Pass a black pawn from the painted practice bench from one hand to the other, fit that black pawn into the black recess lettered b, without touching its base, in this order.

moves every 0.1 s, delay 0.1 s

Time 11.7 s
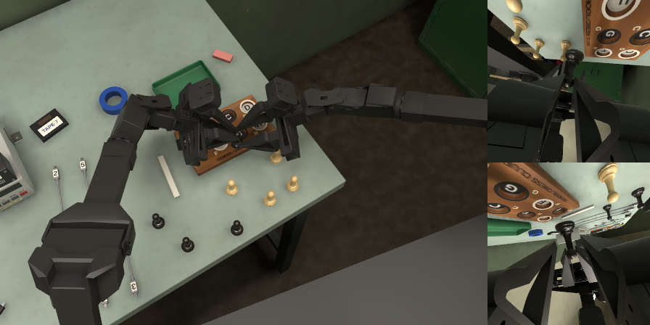C564 R500711364411544490510497401032 L500707364582555513481506598012

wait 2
R504474501501500503500
R511461502502500504500
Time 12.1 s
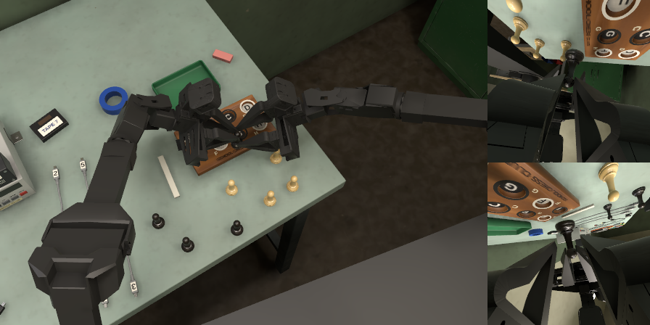C564 R500711364411544490510497401032 L500707364582555513481506598012

R524454503502500504500
R534444504502500503504 L502492501502499499500
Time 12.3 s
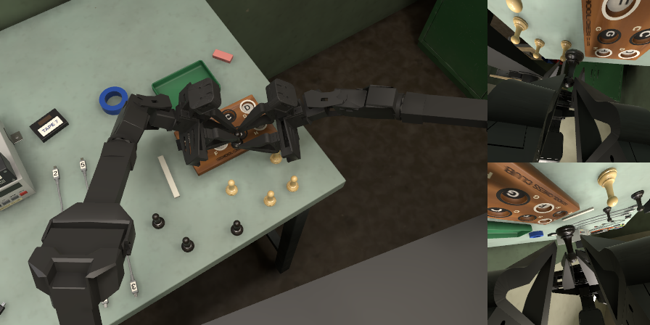C564 R503713364412546489510496401032 L500707364582555513481506598012

R548442502503500499500 L498484505502495499500
R560445499503500493504 L493476510503489498500
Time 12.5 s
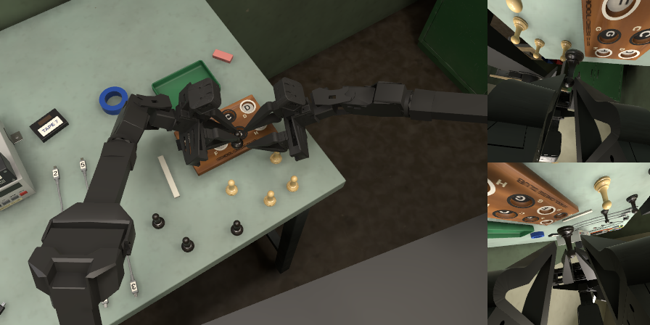C564 R507710364412547489510496401036 L500707364582555513480506598012

R570446497504500488500 L488472516502482498500
R575446495504500485503 L482470521501475497500
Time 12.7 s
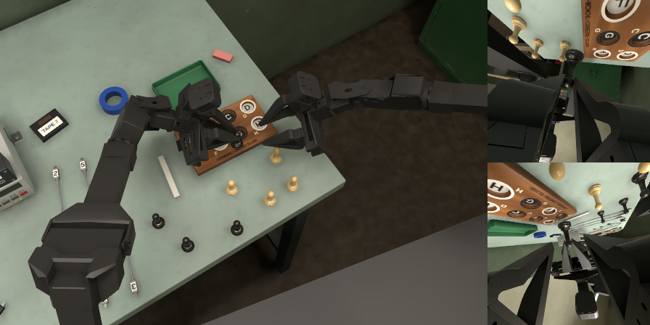C564 R516706364416553489510496401040 L499708365582555517475508597012

R573449495505500485500 L479471525500470496500
R567454496506500487500 L478475526498468495500
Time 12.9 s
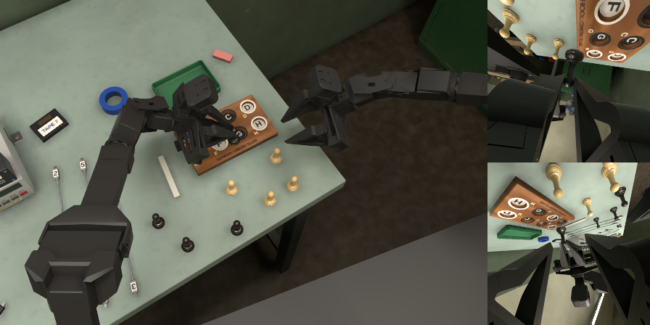C564 R528702363422561490509495401043 L497707368579555526463510592012

R554460498505500490500 L478478526498467495500
R539465498504500494500 L479481525497468495500
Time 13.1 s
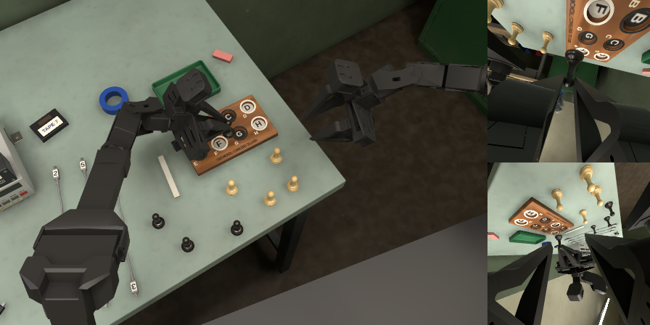C564 R538698362428568491509496400043 L494707372575555537448514584012

R524470499 L480494522497471495500
R513474500503500501500 L482506519496475496500
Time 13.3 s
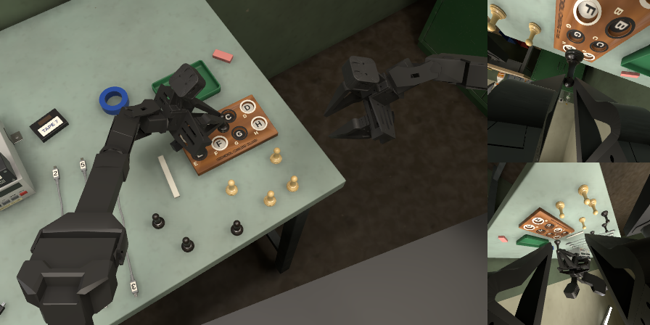C564 R543696361431572491508496400043 L490708375569555547435519573012

L485509516498482497500
L488509513
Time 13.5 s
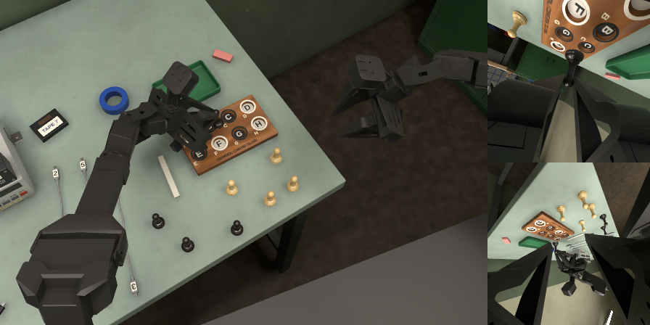C564 R545696361432573492509497400043 L487709378563555555426522564012

L492510510
R502478500 L494507507501497499500
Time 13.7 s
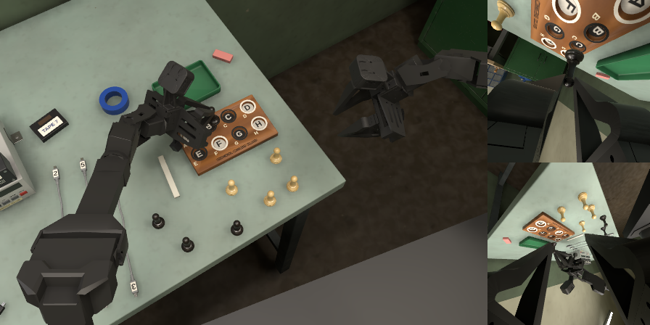C564 R545696361433573492509497400043 L486713380561555557423523559012

hold
hold
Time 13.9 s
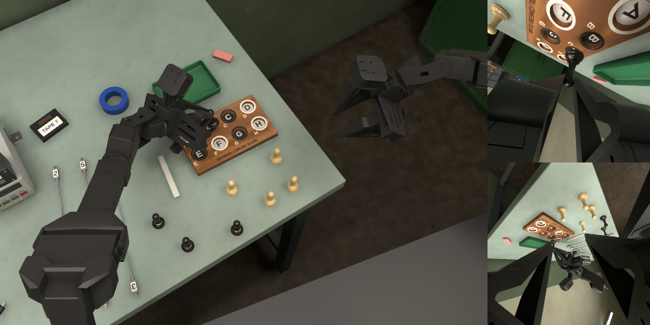C564 R545696361433573492509497400043 L485714380560555558423524559012

L497494504502499500500
hold
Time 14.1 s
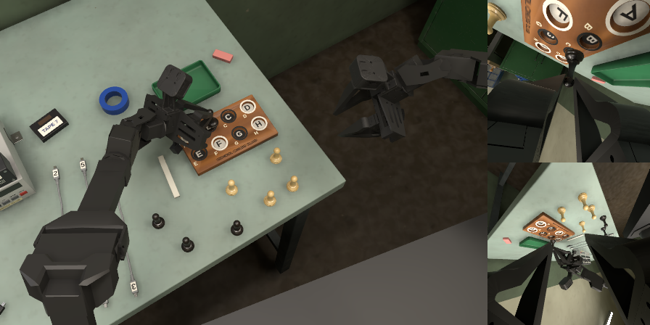C564 R545696361433573492509497400043 L485714381560555558422523558012

hold
L495498505501500499500
L493502506500500498500
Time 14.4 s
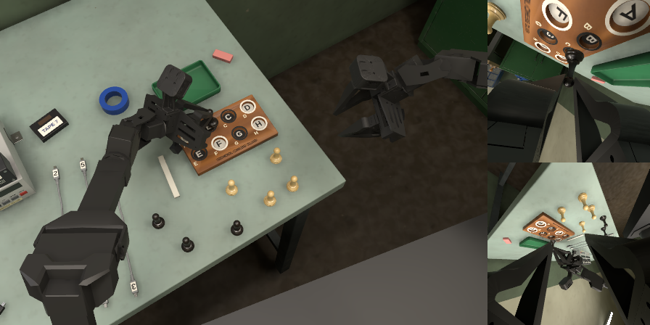C564 R545696361433573492509497400043 L485715381560555558422524558012

L492504507500500497500
L493503508
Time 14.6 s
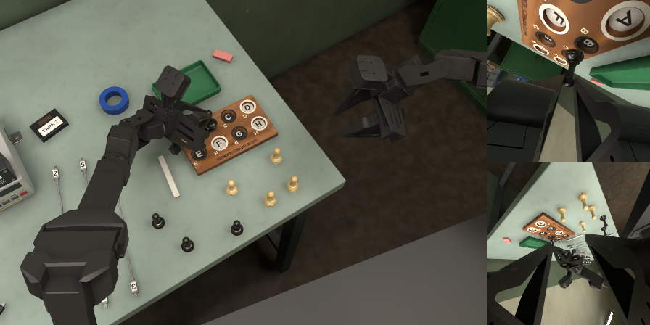C564 R545696361433573492509497400043 L484717381561555557423525558012

L495499508
hold
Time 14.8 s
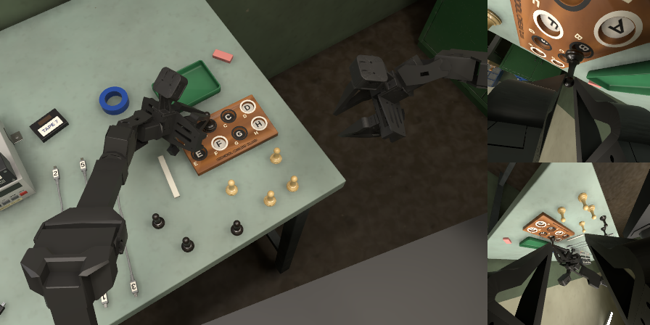C564 R545696361433573492509497400043 L483718381561555557423526558012

L499493506502500499500
L499492505
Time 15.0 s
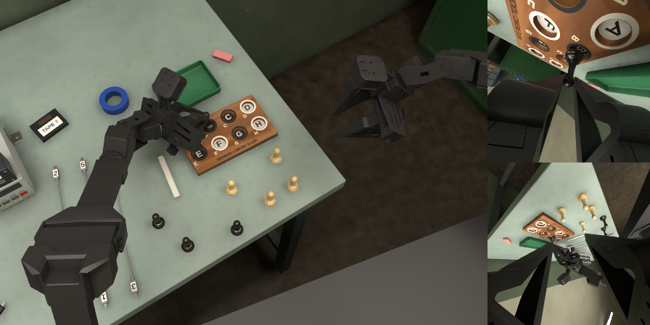C564 R545696361433573492509497400043 L483719382561555557423526558012

hold
hold
L499492505502500499500
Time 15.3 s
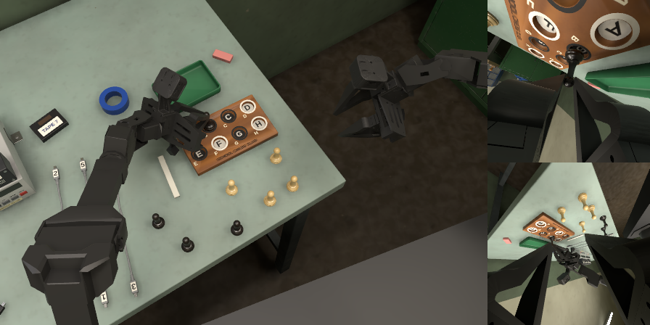C564 R545696361433573492509497400043 L483719382562555557423527558012

L499494505
L498495505
L498496505
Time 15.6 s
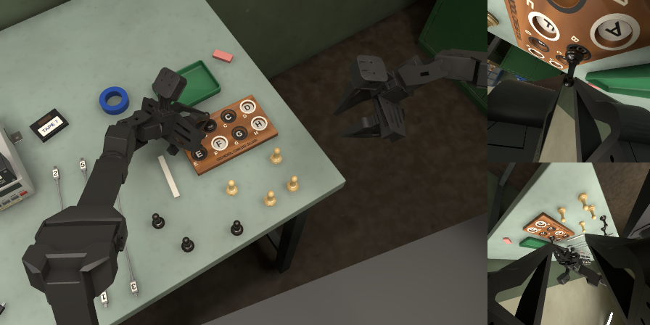C564 R545696361433573492509497400043 L483719382562555556423527558012

L497495506
L497495506
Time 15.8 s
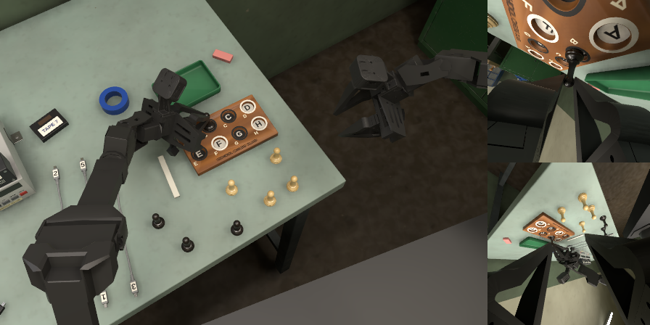C564 R545696361433573492509497400043 L483720382562555556423527558012

L496495506
L496494505503500500500
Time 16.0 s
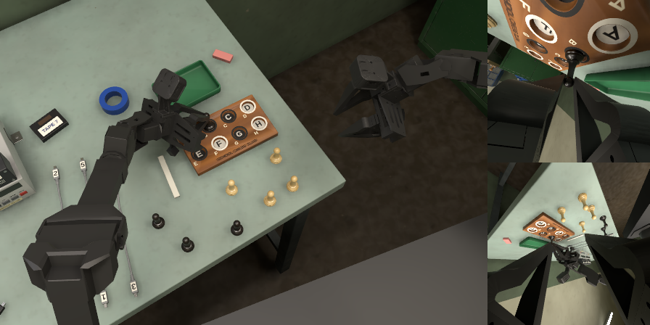C564 R545696361433573492509497400043 L483720382562554557423527558012

L498486504506500502500
L500478503509500505500
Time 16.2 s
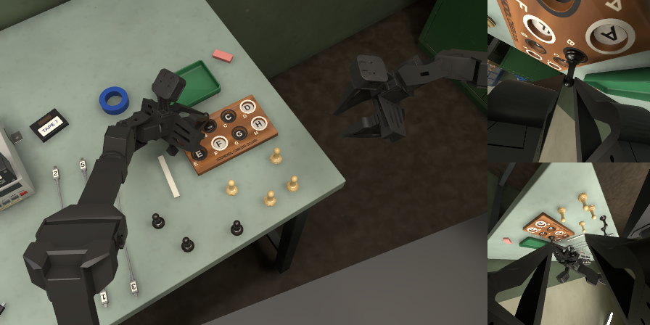C564 R545696361433573492509497400043 L482720382562554557423526559012

L502477501511499507500
L504476500512499508500
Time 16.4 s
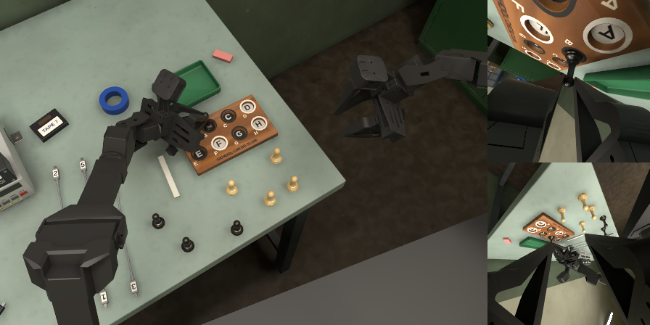C564 R545696361433574492509497400043 L482721382561554558423523559012

L505475499512499508500
L505478499511500507500
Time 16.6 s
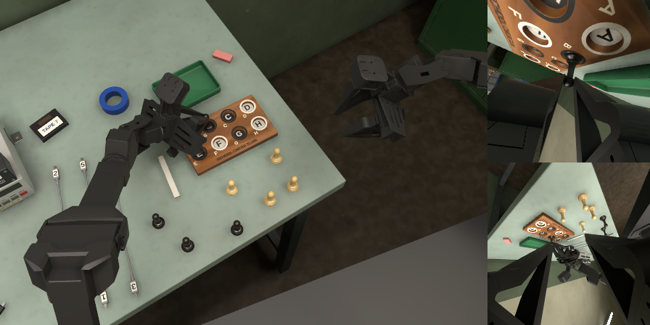C564 R545696361433574492509497400043 L483721382557555561422516560012

L504487498507500505500
L504497498503500503500
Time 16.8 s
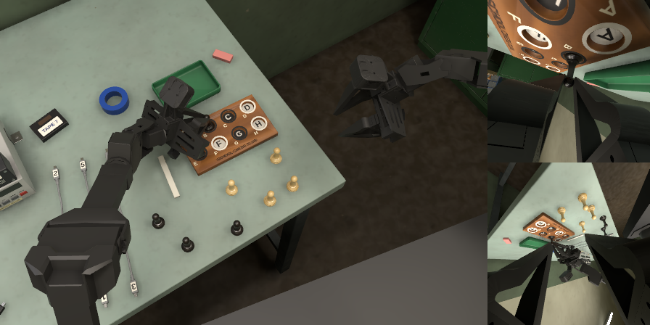C564 R545696361433574492509497400043 L483721381556555562421512561012

L503498498
hold
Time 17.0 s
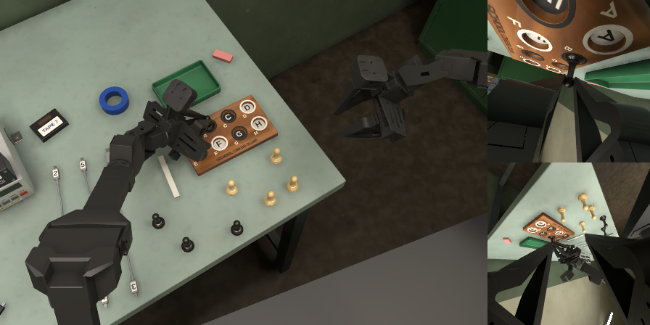C564 R545696361433574492509497400043 L483722381555555563421510560012

hold
L502497498501500501516
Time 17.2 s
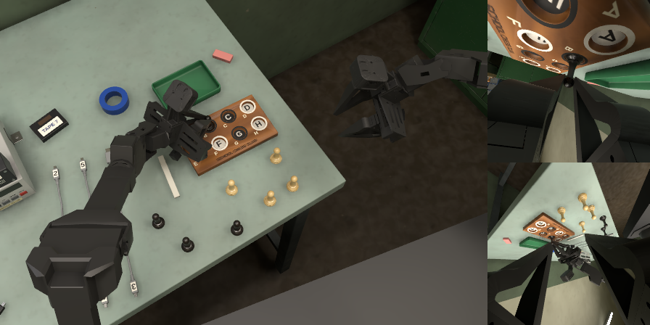C564 R545696361433574492509497400043 L484722381555554563421510560012

hold
hold
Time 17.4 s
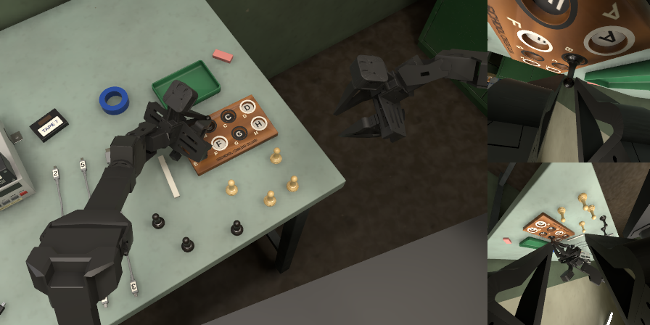C564 R545696361433574492509497400043 L484722381555555563421510560028

L502494500501500500500
hold
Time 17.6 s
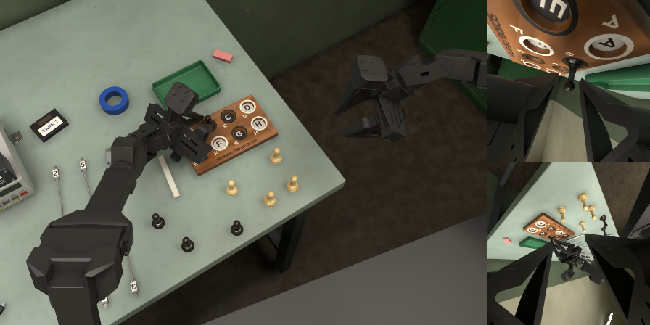C564 R545696361433574492509497400043 L484723380555555563421510560028

L502493501
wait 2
L499477501503500499500
L497462501505500499500
L493450498
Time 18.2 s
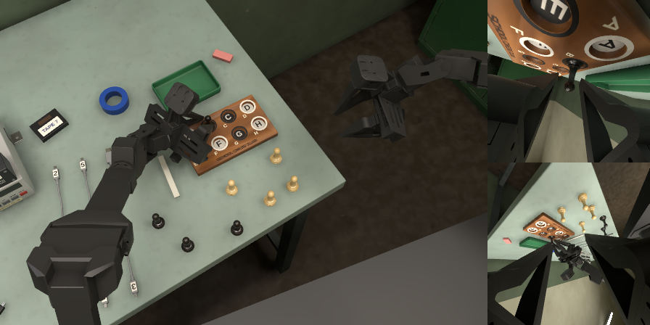C564 R545696361433574492509497400043 L484723380555556562421511560028

L489440495505500501504
L482436487501500504500
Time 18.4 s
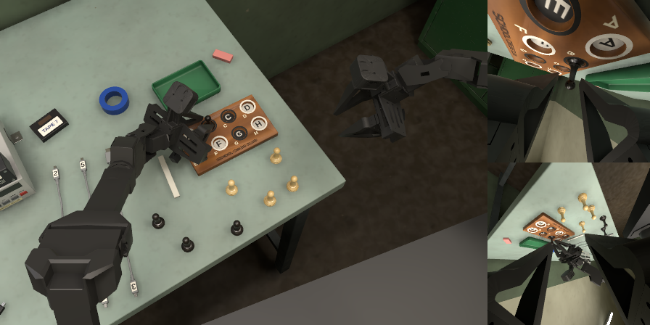C564 R545696361433574492509497400043 L483719380555555563421511560028

L475437478496500508510
L469435470492499513500
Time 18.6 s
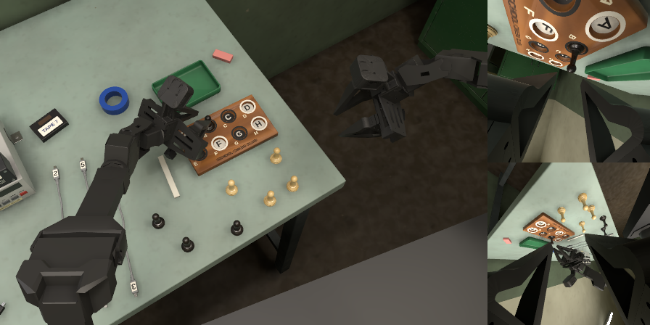C564 R545696361433574492509497400043 L481713378554558561421511560038

L464434465490499516504
L464438464490500518500
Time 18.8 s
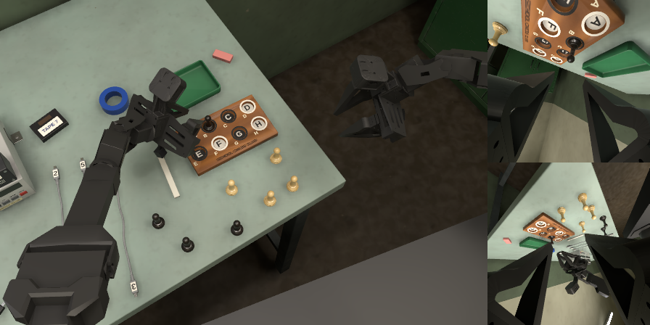C564 R545696361433574492509497400043 L475705371549567555419511558042

L465443467491500517500
L472450475494500514500
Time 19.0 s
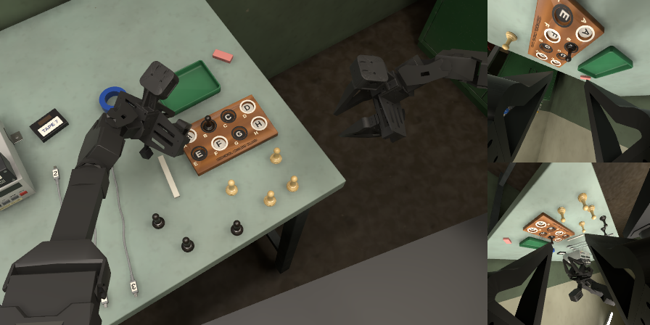C564 R545696361433574492509497400043 L471701367544574551419509557042

L479458482497500511500
L487466490
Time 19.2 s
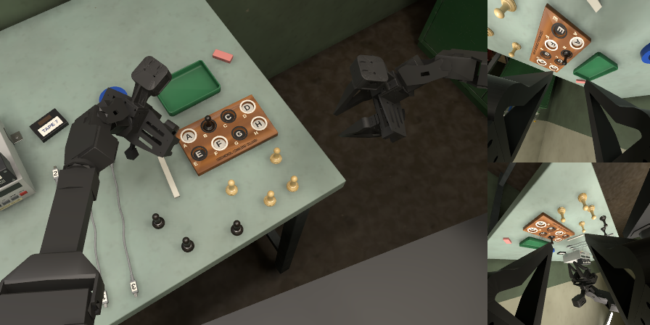C564 R545696361433574492509497400043 L466696362538581545418507557042

hold
hold
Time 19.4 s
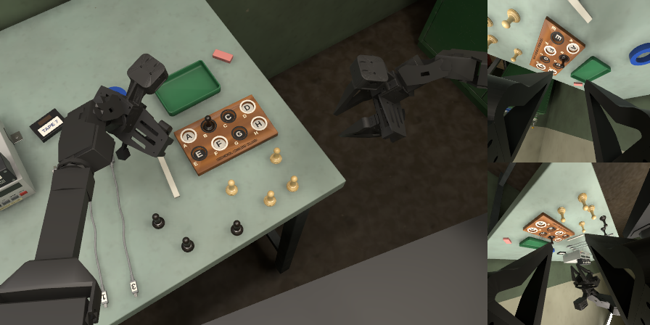C564 R545696361433574492509497400043 L465695361536583544418506557042

hold
hold
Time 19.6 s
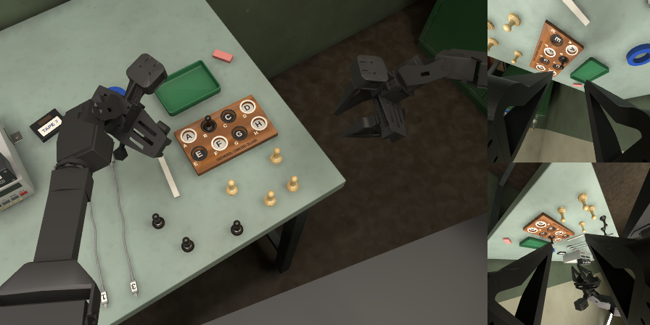C564 R545696361433574492509497400043 L465695360536583543418505557042

hold
hold
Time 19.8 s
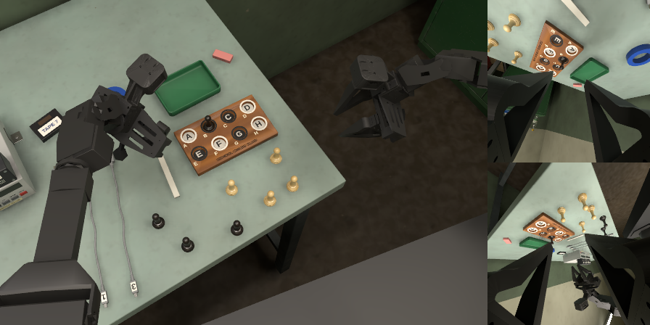C564 R545696361433574492509497400043 L465695360536583543418505557042

hold
hold
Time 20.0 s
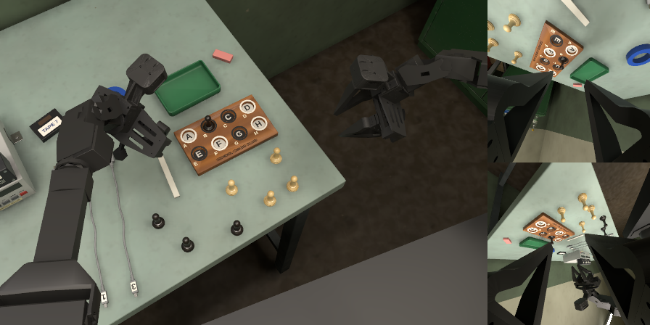C564 R545696361433574492509497400043 L465695360536583543418505557042

hold
hold
